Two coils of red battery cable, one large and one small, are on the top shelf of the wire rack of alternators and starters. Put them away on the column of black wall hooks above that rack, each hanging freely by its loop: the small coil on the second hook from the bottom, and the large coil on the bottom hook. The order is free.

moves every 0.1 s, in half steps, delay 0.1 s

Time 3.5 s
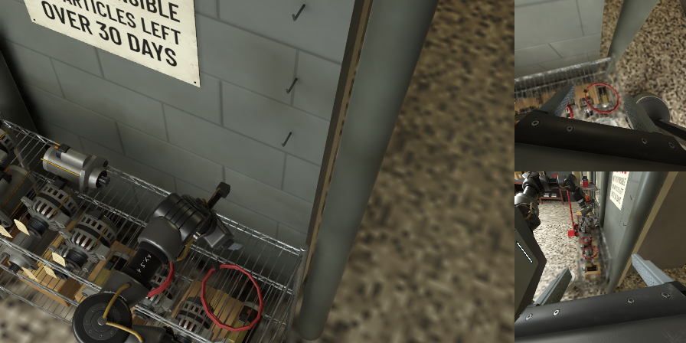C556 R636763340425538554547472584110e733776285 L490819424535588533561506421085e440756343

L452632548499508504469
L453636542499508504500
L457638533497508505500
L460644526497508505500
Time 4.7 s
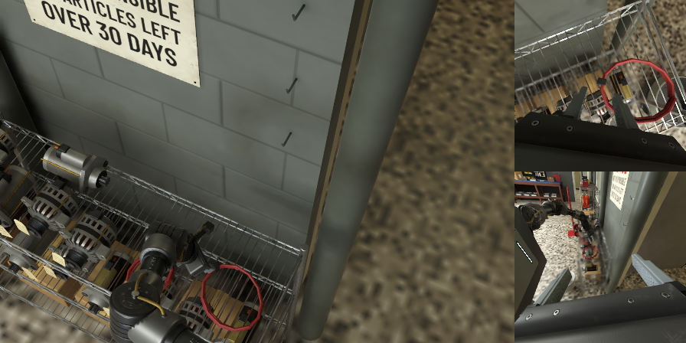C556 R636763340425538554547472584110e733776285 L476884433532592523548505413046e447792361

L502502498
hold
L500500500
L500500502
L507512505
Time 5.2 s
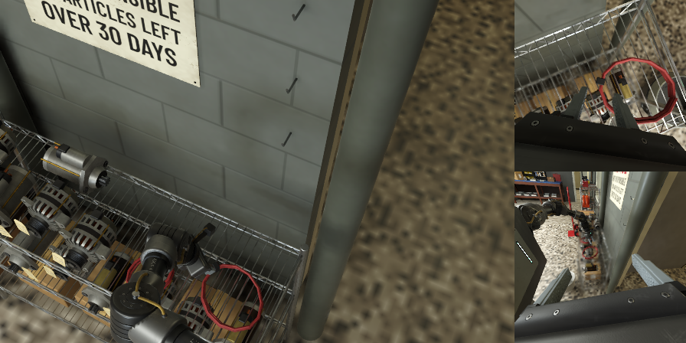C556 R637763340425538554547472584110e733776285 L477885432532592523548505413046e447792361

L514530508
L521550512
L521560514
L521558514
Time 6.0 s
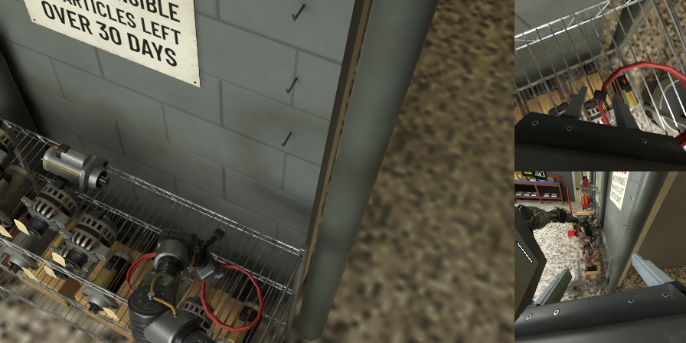C556 R636763340425538554547472584110e733776285 L482900436532592523548505412046e454806366

L502504500
hold
L500500498500500500460
L500498500500500500460
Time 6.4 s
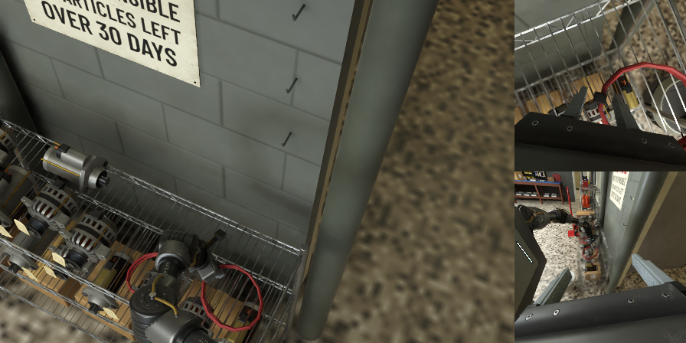C556 R636763340425538554547472584110e733776285 L483901437532592523548505413046e455807366

L500498500500500500460
L500500500500500500466
hold
hold
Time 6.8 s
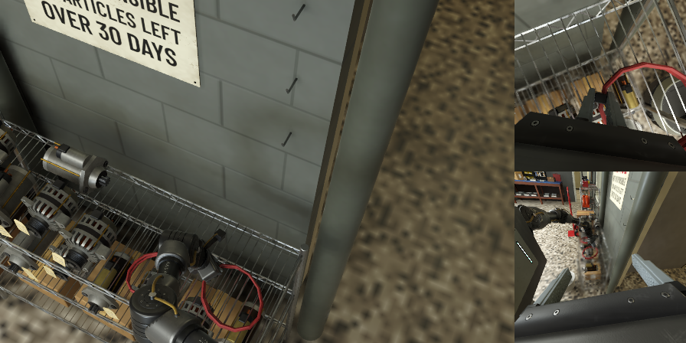C556 R637763340425538554547472584110e733776285 L483901437532592523548505413020e455807366

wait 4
L500496500
L500490500
L500480500
L502468502
L507454503499498496500
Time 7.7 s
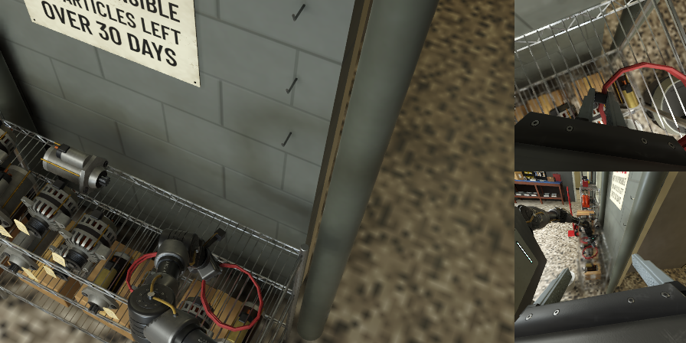C556 R636763340425538554547472584110e733776285 L483899437532592524548506413020e454806366

L512444508498494490500
L517440513498484480500
L526442517498474468500
L533446524500464457500
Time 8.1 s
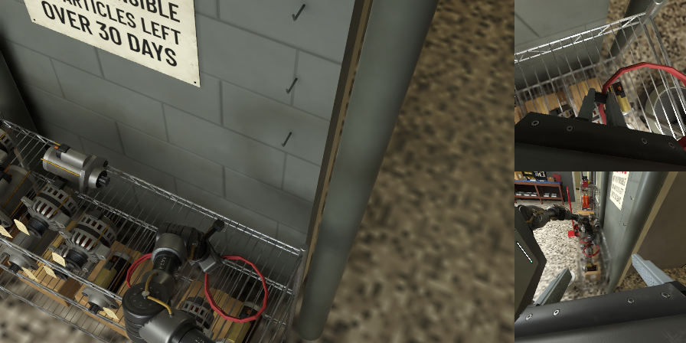C556 R637763340425538554547472584110e733776285 L485889439537589526555501416020e452801365

L541448531501460451500
L545454534502458449500
L548458538502458447500
L550466539502458445500
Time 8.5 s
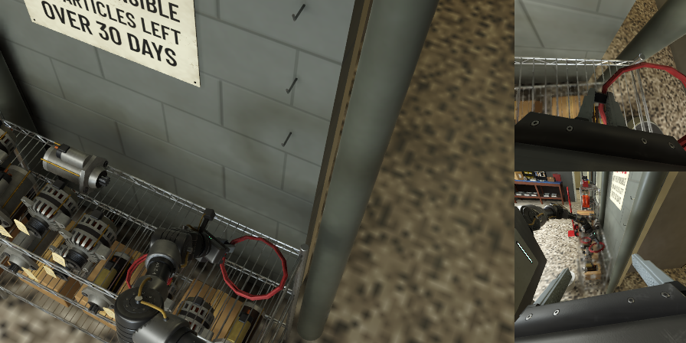C556 R636763340425538554547472584110e733776285 L493880445554574539573482434020e449799361

L551468541502458445500
L551470541502456447500
L549470544502456447500
L547470542502456447500
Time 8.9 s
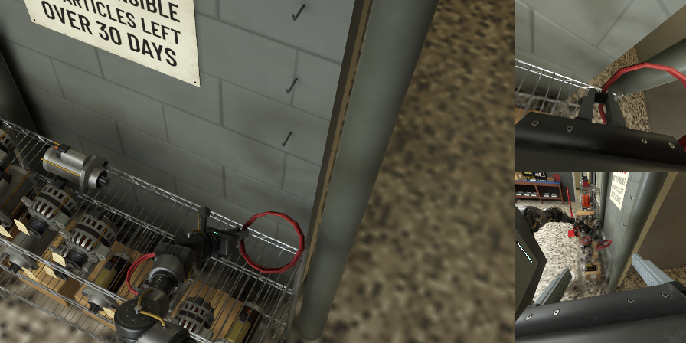C556 R636763340425538554547472584110e733776285 L501875452563555555578458453020e448805358

L545470542502456447500
L543470543504454446500
L543470543504454446500
L540470541504456446500
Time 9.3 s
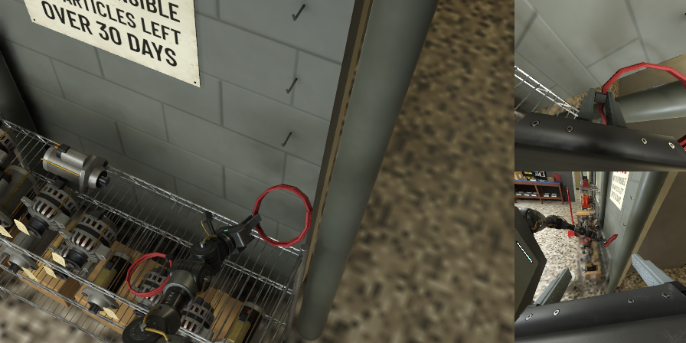C556 R636763340425538554547472584110e733776285 L511869461557530576567429478020e452819353

L539468543502456447500
L537470544502454447500
L535470544502454447500
L528476541504456446500
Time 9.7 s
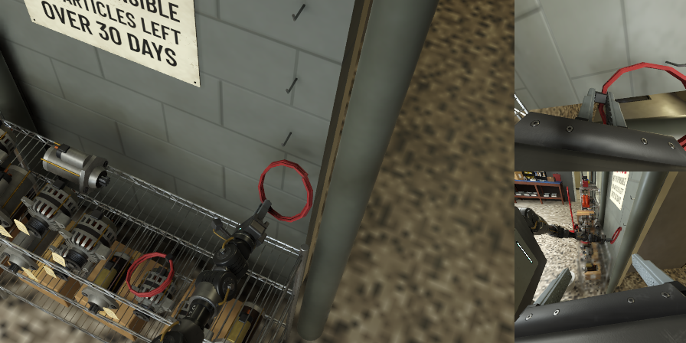C556 R636763340425538554547472584110e733776285 L518863470540513591543410494020e463837351

L522478539504456448500
L515486534503458453500
L512490528502464459500
L508496519500474469500
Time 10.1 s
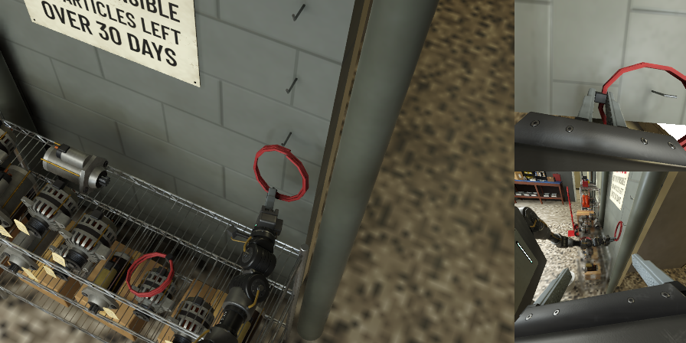C556 R637763340425538554547472584110e733776285 L521860477515502599512401500020e481852351

L506498511501484482500
L503496504500492492500
hold
hold
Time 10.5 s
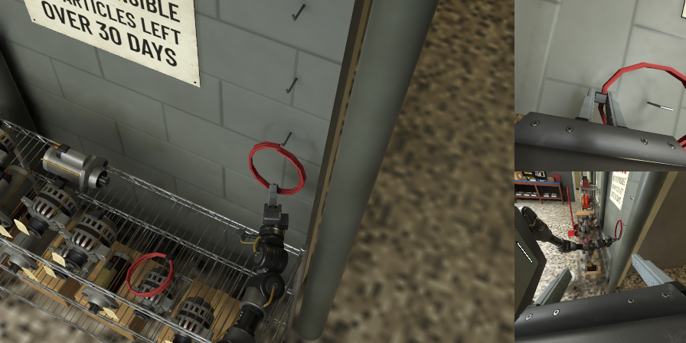C556 R637763340425538554547472584110e733776285 L522860479505501600500400501020e492857352

hold
hold
hold
L500496500502500500500
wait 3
L507498513
L514496528
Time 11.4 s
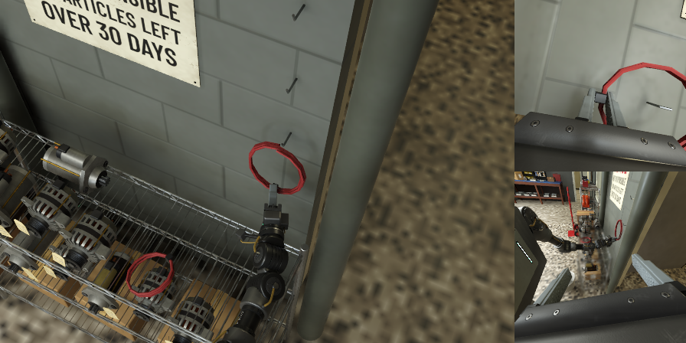C556 R637763340425538554547472584110e733776285 L522860479505500600500400500020e492857352

L524496548
L530500559
L530508563
L527520554500498498500
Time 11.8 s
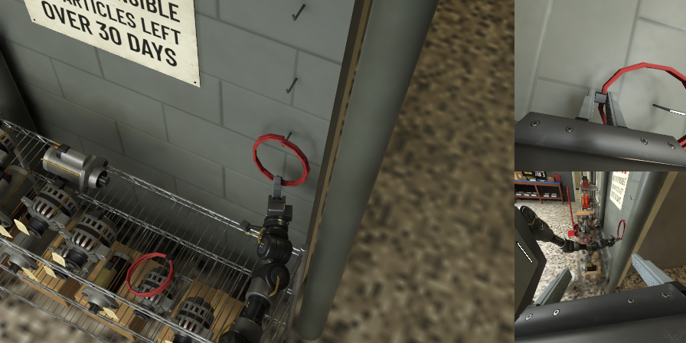C556 R636763340425538554547472584110e733776285 L526860487505500600500400500020e499856360

L517530533
L509536513
L500530502
L500520498500500500526
